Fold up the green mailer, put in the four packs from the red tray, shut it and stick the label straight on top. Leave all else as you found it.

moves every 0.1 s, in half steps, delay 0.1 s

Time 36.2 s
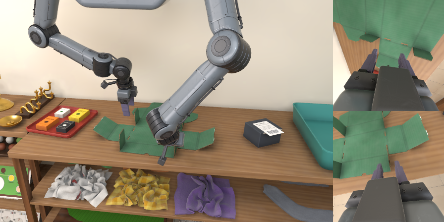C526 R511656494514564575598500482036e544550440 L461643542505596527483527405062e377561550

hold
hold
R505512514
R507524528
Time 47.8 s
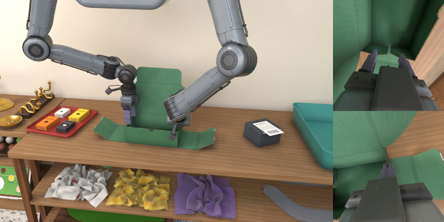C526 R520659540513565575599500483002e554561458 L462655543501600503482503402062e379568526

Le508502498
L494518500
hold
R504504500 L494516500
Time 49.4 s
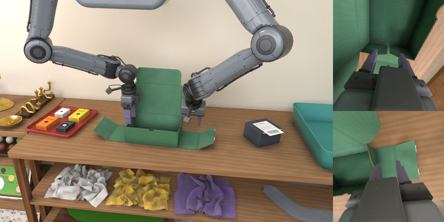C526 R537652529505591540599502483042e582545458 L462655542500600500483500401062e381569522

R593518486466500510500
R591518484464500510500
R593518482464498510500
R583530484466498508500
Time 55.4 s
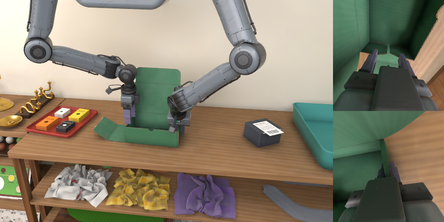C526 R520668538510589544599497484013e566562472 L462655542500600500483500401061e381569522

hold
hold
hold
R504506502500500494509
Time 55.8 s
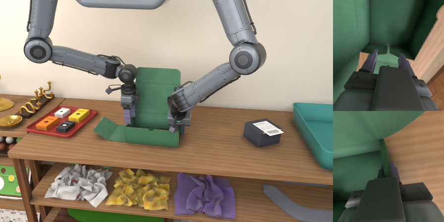C526 R520668538510589544599497484012e566562472 L462655542500600500483500401061e381569522

R506512502500500492500
R506518502499502488500
R506520502497502484500
R506524502499500488509
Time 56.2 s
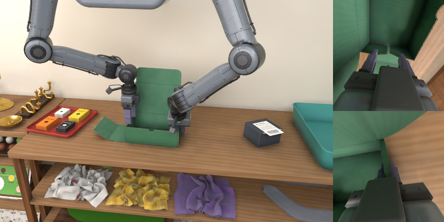C526 R520669538512589544599495484015e565563473 L462655542500600500483500401061e381569522

R506526502499500488513e477518517
R508524502502500490500
R506520504504500492500
hold
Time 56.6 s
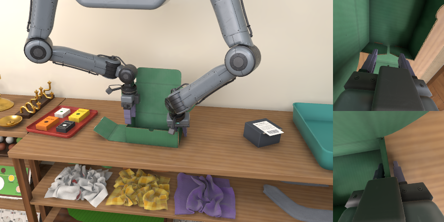C526 R521671538517590541598489484028e563565475 L462655542500600500483500401061e381569522

R504518504
hold
hold
R502516506508500502500 L494496494
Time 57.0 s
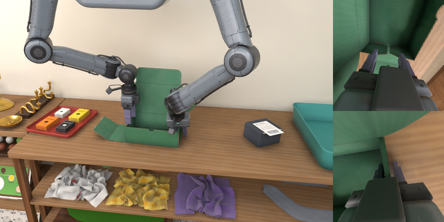C526 R521671537518590540598488484028e563565475 L462655542500600500483500401061e381569522

R498514506508500508500 L490474490500498500500
R498512506508502510500 L481460489500488498500
R498512506508502510500 L470460495498474500496
R498510506508500506500 L462480500498466500500
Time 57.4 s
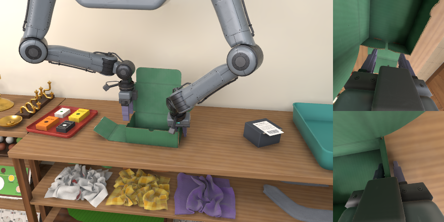C526 R520671538511590541598495483028e565564474 L458648540501600500493500400062e377568514

L458500508500462500494
R502512504506500500500 L457508514500462500500
L460510510498462498500
L460510510498462498500
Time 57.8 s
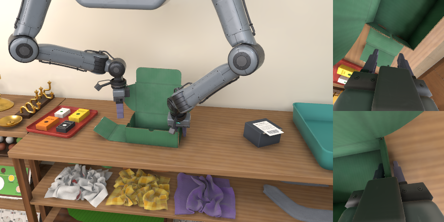C526 R520670538510590542599496483028e566563473 L449649542501600499522498403056e372564507

L458510510500464500497
L458510510500464500500
L458510510500462500500
L460510510498462500500
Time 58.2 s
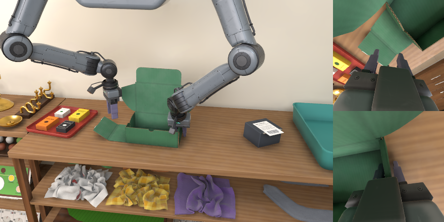C526 R520670538510590542599496483028e566563473 L440651544502600499549498413053e370561499

L458510510498462500496
L458510510500462500500
L458510510500462500500
L460510510500462498500
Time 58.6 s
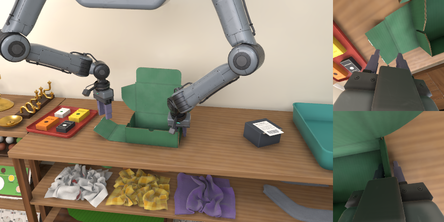C526 R520670538511590542599496483028e566563473 L431653546503600498572497431049e372559491

L460510510500462500496
L459510512498462500500
L459510512498464500500
L460510510500464500500
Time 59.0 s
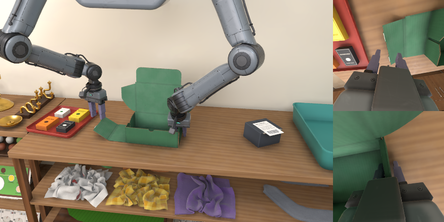C526 R520670538511590542599496483028e565563473 L422656548504600498589495455045e377559483

L460512510500462500497
L464528510500464500500
L470544507498468500500
L482550505500480500500
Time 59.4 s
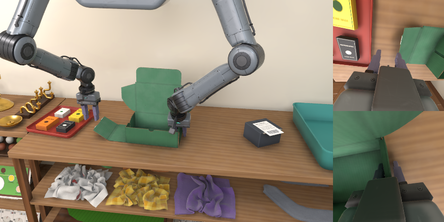C526 R520670538511590542598496483028e565563473 L415660550505600499597495477042e381559480

L498546502
L502528502
hold
hold
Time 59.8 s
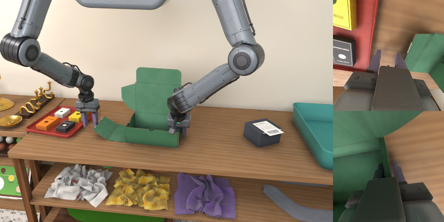C526 R520670538511590542598496483028e565563473 L414668550505600499598495483042e383561483

hold
L510496498500500496500
L524490495498500492500
L538482494497500484500
L546476494497500476500
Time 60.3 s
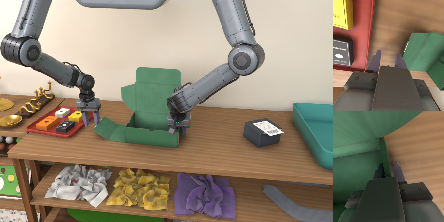C526 R520670538511590542598496483028e566563473 L418666550509600498598491483042e386562481

L558480491495500472500
L562488489495500474500
L548494492497500480500
L536502494497500486500
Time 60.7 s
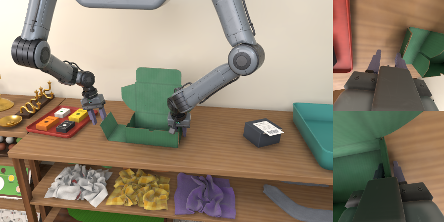C526 R520670538510590542599496483028e566563473 L429662548528596495595472484042e395563480

L520514497
L508526500500500500500
L500530500
L500526500500500502500
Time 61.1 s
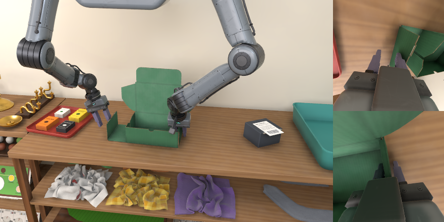C526 R520670538510590542599496483028e566563473 L433666547532595494593468484042e396564482

L506504500
L514478497500500500500
L526462495500500498500
L536456494500500496500
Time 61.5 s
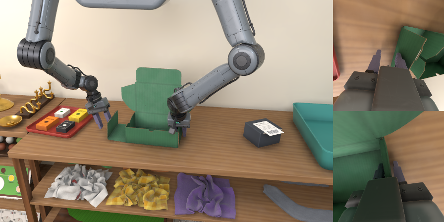C526 R520670538510590542599496483028e566563473 L434665547531595494593468484042e397564481

L550456492500500494500
L560460489500500494500
L568468489500500494500
L572480489
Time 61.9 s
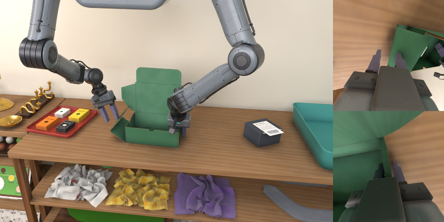C526 R520670538510590542599496483028e566563473 L445656545535594494592465484042e402562477

L572492489500500506500
L568500491503500514500
L558508491503500518500
L542512494505500516500
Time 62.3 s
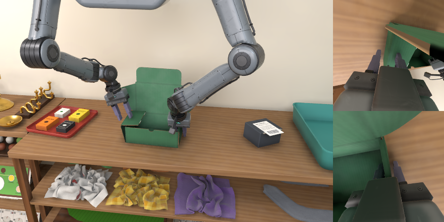C526 R520670538511590542599496483028e565563473 L461654542530595495594470484043e399563479

L524514499508498510500
L512518501514496505500
L504526508524494507500
L503532512531494511500
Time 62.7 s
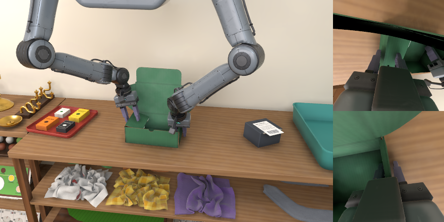C526 R520670538511590542599496483028e566563473 L466657542523597503596478484043e391565486

L499534514535496512500
L499532514535496514500
L493530516535496516500
L491526518533498516500
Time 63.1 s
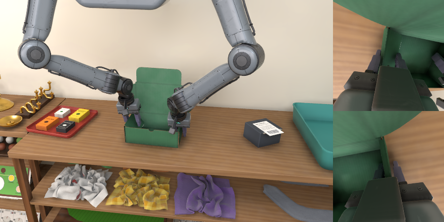C526 R520670538510590542599496483028e565563473 L466664545514595529598491483043e392568494

L487518517527498513500
L489512513518498509460
L486508509508500510460
L484506507502500508460
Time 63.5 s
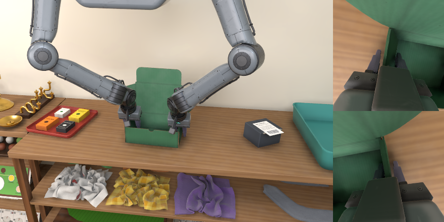C526 R520670538511590542598496483028e565563473 L464667548506589545598502483043e397570495

hold
L490504504500498502460
hold
hold
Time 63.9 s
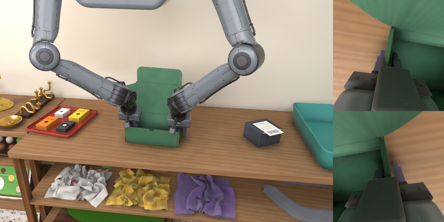C526 R520670538511590542598496483028e566563473 L463668548505589545598504483015e396569495

hold
hold
hold
hold
